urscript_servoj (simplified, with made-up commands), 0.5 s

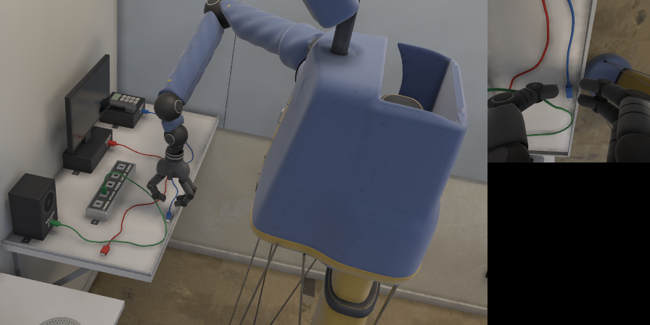R joints 85 44 -122 127 -59 -23 -20, 497 -209 48, -1 5 -100, -99 -11 0, 31, tips 0 -28 159, 15 26 160, -15 26 160. Torso joints 900. Base. Camera 26 1228 1289, 14 -81 -57, -96 -25 13
servoj([1.4872, 0.7746, -2.1373, 2.2083, -1.0358, -0.3947, -0.3547])
rq_move(202)
set_thumb([0.000, -0.028, 0.159])
set_index([0.015, 0.026, 0.160])
set_middle([-0.015, 0.026, 0.160])
set_torso([0.900])
set_base([0.000, 0.000, 0.0000])

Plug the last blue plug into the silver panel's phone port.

servoj([1.4461, 0.7586, -2.1401, 2.1627, -1.0029, -0.4131, -0.4312])
set_thumb([0.000, -0.029, 0.158])
set_base([0.000, 0.000, -0.0001])
